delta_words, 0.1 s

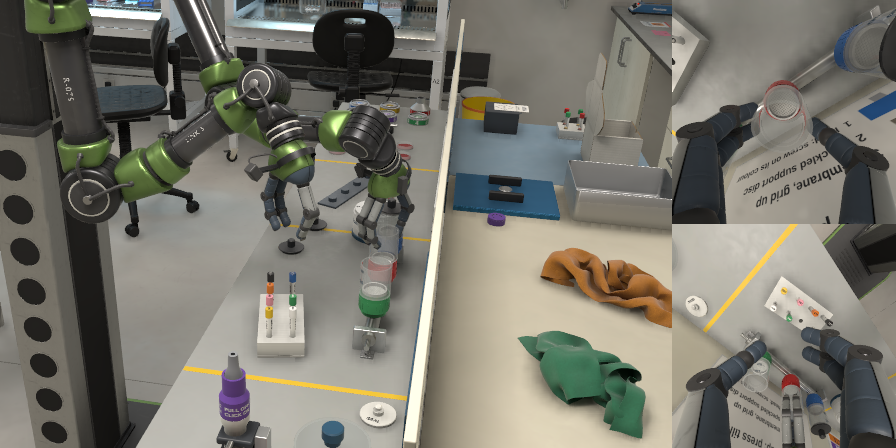R -59 560 1161, 0 100 0, -67 0 74, 37, tips 0 -28 146, 12 26 147, -12 27 147. L 118 650 1318, 0 100 1, 76 0 65, 49, tips 0 33 145, 12 -34 146, -12 -33 146. Base. Camera 1622, 1 43 90, 100 -3 0

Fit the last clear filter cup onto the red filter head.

R right 0 tipaway 0 open 1t500499500i500500501m500500501 L down 14 tipaway 0 close 15t500478494i500522494m500520495 B500500500
